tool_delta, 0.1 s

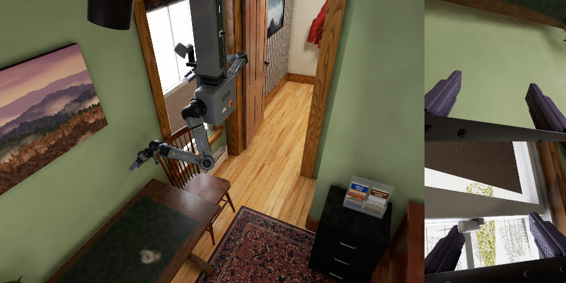R -306 967 2289, -80 50 -33, 39 1 -92, 94. L -622 1168 1340, -75 59 -29, -8 -53 -85, 94. Base. Camera 2287, -5 60 80, 100 8 0

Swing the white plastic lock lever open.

R501516501507501505500 L501501500500500500500 B500500500
